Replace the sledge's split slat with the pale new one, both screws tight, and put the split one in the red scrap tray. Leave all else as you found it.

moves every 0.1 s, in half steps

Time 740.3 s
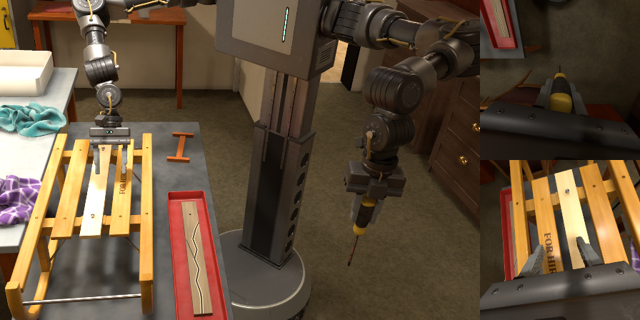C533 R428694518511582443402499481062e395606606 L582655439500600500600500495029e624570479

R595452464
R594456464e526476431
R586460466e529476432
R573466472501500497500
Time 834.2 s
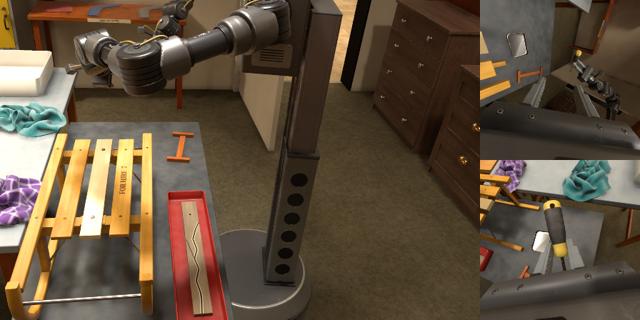C533 R412684681447575461442501581026e473603758 L410652593499557582499418557055e456602492

R527520593508556490500e532494523
R533520593506556489500
R537518591504556489500
R542520593504558489500
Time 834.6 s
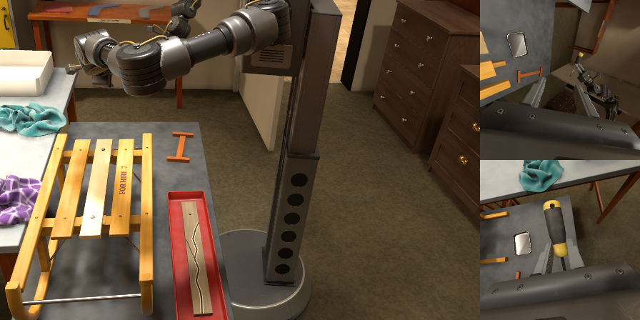C533 R418688700442580487479500598026e480602763 L410652593499557582499418557055e456602492

R545520590502556490500
R543518581500552491500
R541516571501546493500 L500500500
R530512552500534496500
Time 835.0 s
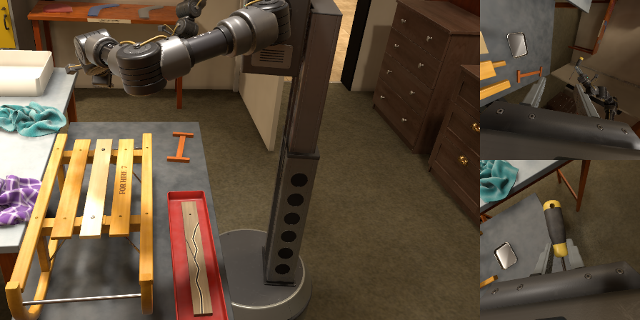C533 R427692717445583508515500599026e485601766 L410652593499557582499418557055e456602492

R519506533501522497500
R508502514
R503502503
hold
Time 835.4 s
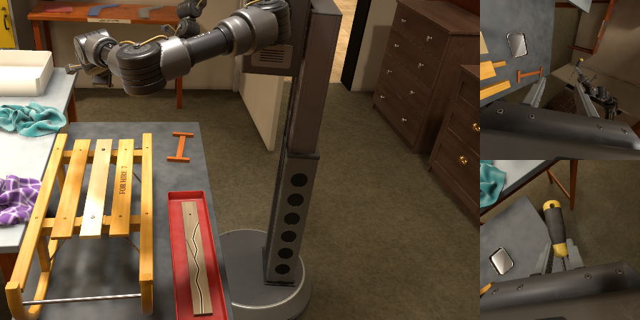C533 R429692719447584512521500598026e486601766 L410652593499557582499418557055e456602492

hold
hold
R500498500500502500500 B500500505
Re493494499 B500500515
R499498498500500500500 B500500527
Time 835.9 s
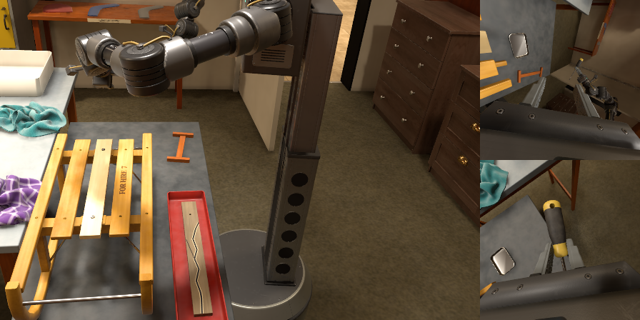C533 R426692717446584511519500598026e483601765 L411652590497557582497418557055e458602491

L500500496 B500500538
R500500496 B500500548
R500498496 L502500495 B500500557
B500500564
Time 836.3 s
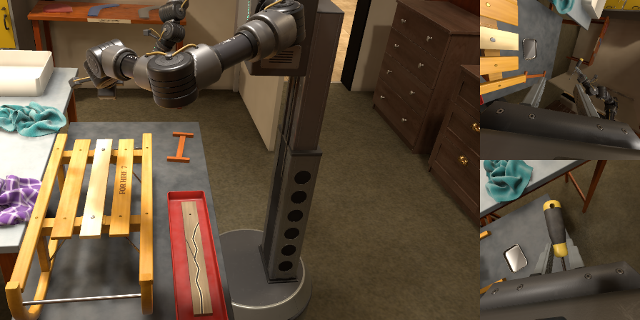C533 R413692698445584503504500600026e464601755 L416652571485557581489418556055e475602480

R499498498 L501500497 B500500571
B500500577
B500500579
B500500581
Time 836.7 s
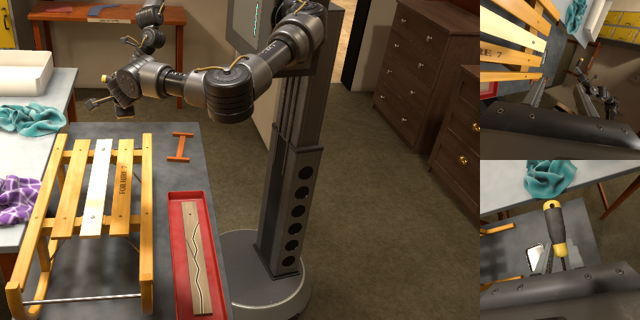C533 R398692666446584490482500598026e435601734 L429652543468557576477418552055e506602469

R502500499 L502498499 B500500583
B500500581
B500500579
B500500575
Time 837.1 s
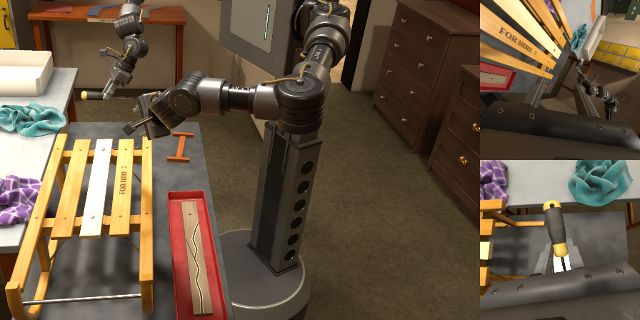C533 R390692630450584478460500591026e411601705 L450652518451557566465418545055e543602464

B500500570
R501498502 B500500562
L499500503 B500500554
B500500545
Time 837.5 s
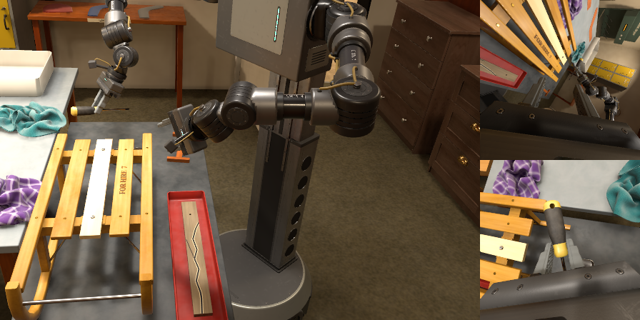C533 R391692603454584470444500583026e397601678 L469652503440557556458418538055e571602466

R499500503 B500500535
R499500503 B500500524
R500500504 B500500514
R500500504 L497500503
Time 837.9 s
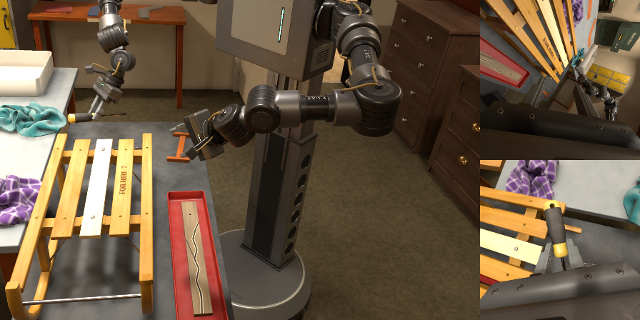C533 R392692594456584467439499579026e392601667 L476652498437557552456418536055e583602469

hold
hold
R500498500
hold
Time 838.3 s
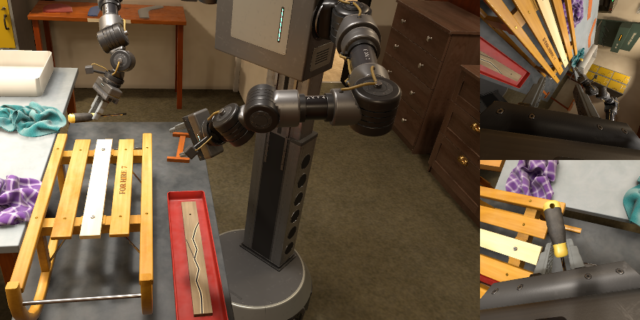C533 R391692594456584467439500579026e392601667 L476652499437557552456418536055e583602469

hold
hold
hold
R497502508500506500500
R494506516500514500500
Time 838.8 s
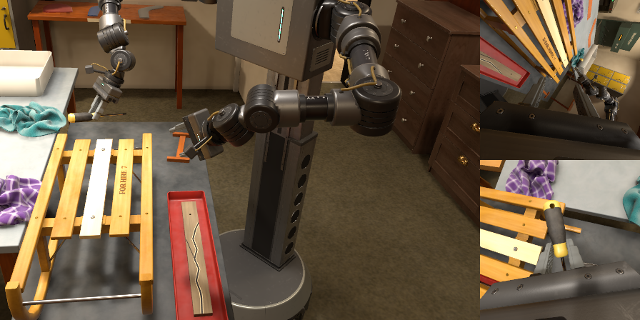C533 R391692595456584468440500580026e392601667 L476652499437557552456418536055e583602469

R489512529500526500500
R483518541500536500500
R476524553500546500500
R474526560500552500500
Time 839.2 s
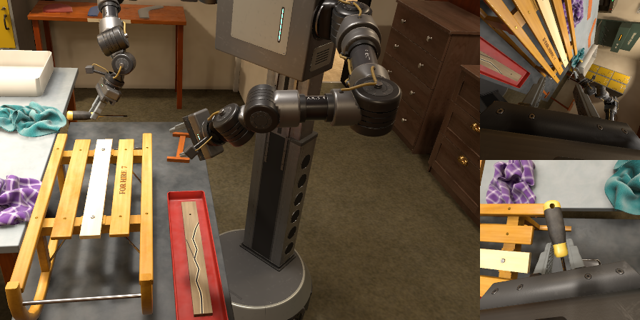C533 R388696602450584478461500592026e392602665 L476652499437557552456418536055e583602469

R473530562502556499500
R477532561502558499500
R480536557501558497500e496518453
R481538555501558497500
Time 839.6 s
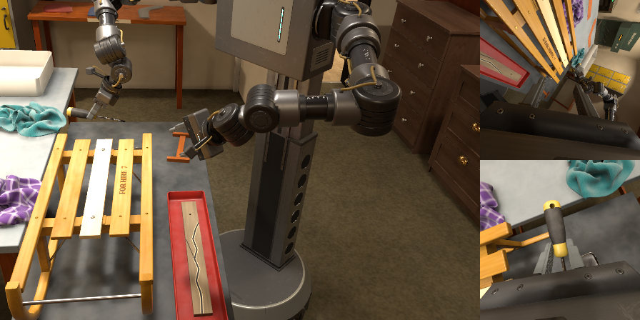C533 R383703615446584500500501600026e391606658 L476652499437557552456418536055e583602469

R481540555502558499500
R484542553502558499500
R486544548499558498500
R489546544499558498500
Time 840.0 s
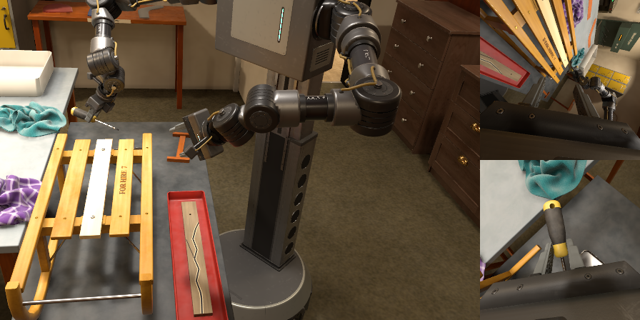C533 R379711625452585521541500591026e392611652 L476652499437557552456418536055e583602469

R491548539499558498500
R493548534499556498500
R495552533497558497500
R496552530497558497500
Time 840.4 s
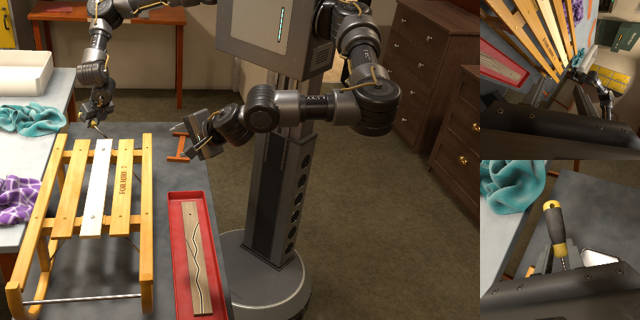C533 R377722633466586538575500566026e394618648 L476652499437557552456418536055e583602469

R497556528497556497500
R497558523497556499500e515536471
R499560518496556500500
R499560513496554500500
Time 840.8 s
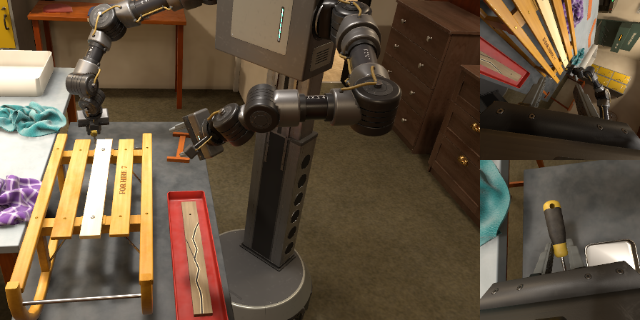C533 R377734638485587546595500531026e397626642 L476652499437557552456418536055e583602469

R501562513497544499500
R500560511497534499500
R500556504498520501500
R499550503498510501500
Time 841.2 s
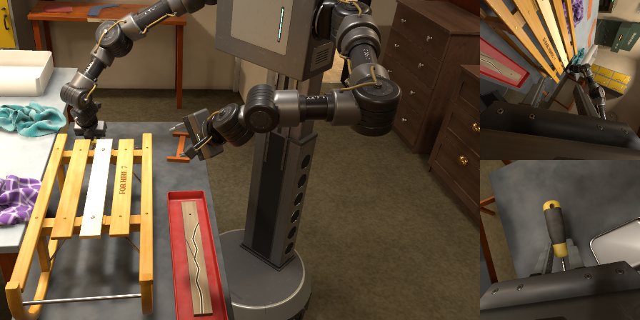C533 R377747640498588547600499505026e404638634 L476652499437557552456418536055e583602469

R500540500
R500528500
R499516498
R500510500
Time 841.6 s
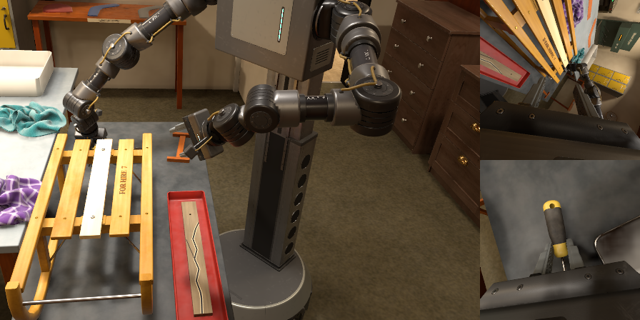C533 R377754640499588547600499504026e411645627 L476652499437557552456418536055e583602469

hold
hold
R498502501
hold
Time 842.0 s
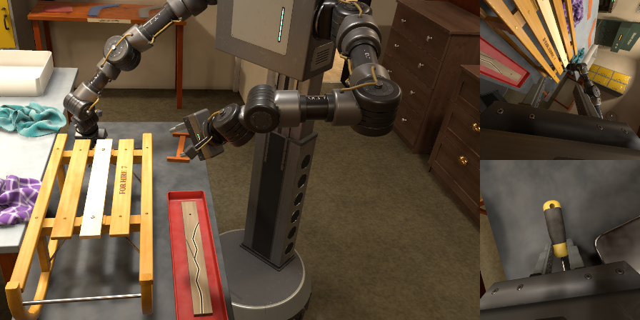C533 R377754640498588547600500504026e412645626 L476652499437557552456418536055e583602469

hold
R498502501500500500534
hold
hold
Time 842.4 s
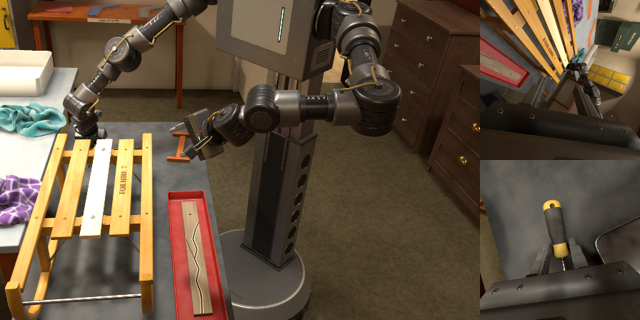C533 R377754640499588547600499504042e412646625 L476652499437557552456418536055e583602469

hold
hold
hold
R500498500
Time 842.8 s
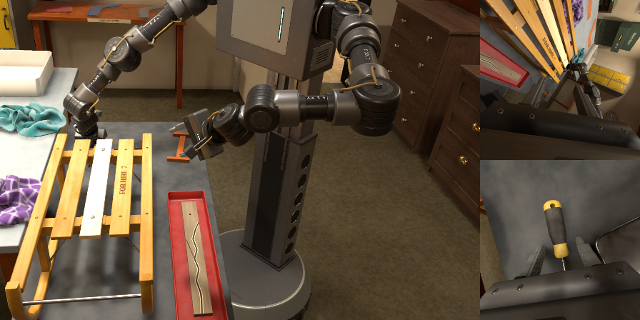C533 R377754640499588547600499504060e412646625 L476652499437557552456418536055e583602469

R500490500
R501478497
R500456496
R501438493
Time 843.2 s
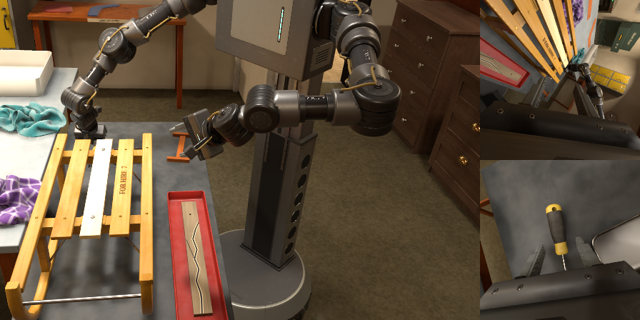C533 R377748640498588547600500504060e407641631 L476652499437557552456418536055e583602469

R500420491
R502412490
R502408490500500500500e463432539
R500410489e467430530
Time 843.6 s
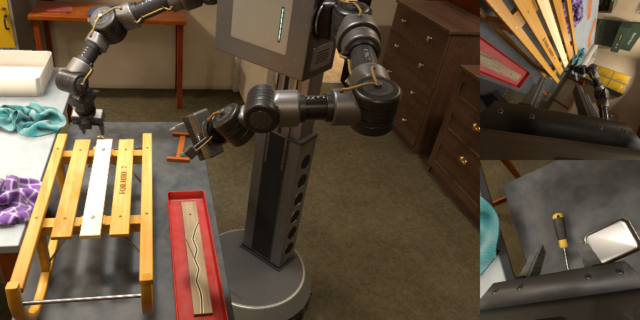C533 R377730637497588547600501504060e398627641 L476652499437557552456418536055e583602469

R500418491e472434515
R501428493e476438506
R502446495e484450503
R501466497e491470500
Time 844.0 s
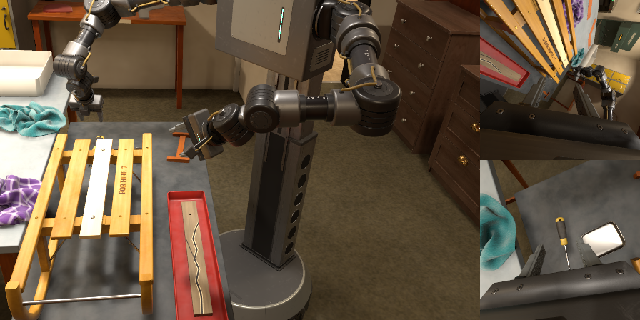C533 R377717636498588547600500504060e393614644 L476652499437557552456418536055e583602469

R501484497
hold
R500500500
hold
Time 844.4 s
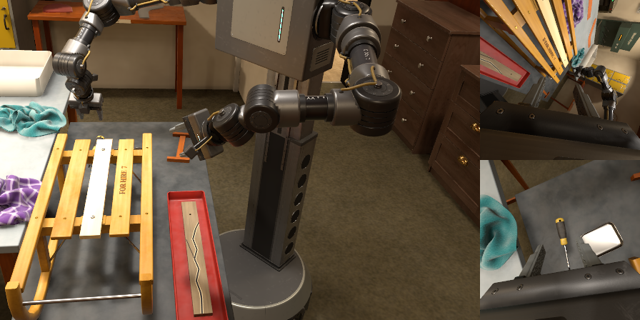C533 R377715636498588547600500504060e392613644 L476652499437557552456418536055e583602469

hold
hold
hold
hold
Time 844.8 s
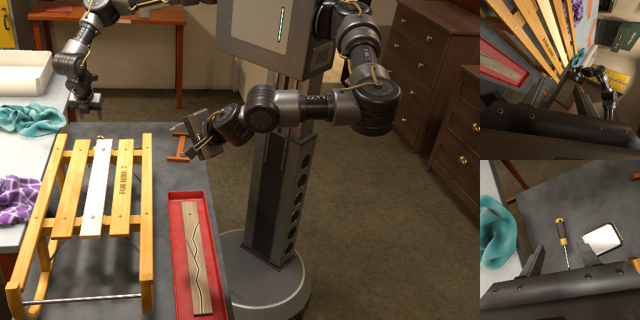C533 R377715636498588547600500504060e392613644 L476652499437557552456418536055e583602469

hold
hold
hold
hold
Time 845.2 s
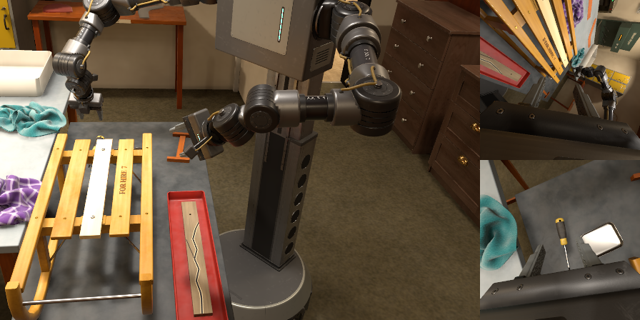C533 R377715636498588547600500504060e392613644 L476652499437557552456418536055e583602469

done
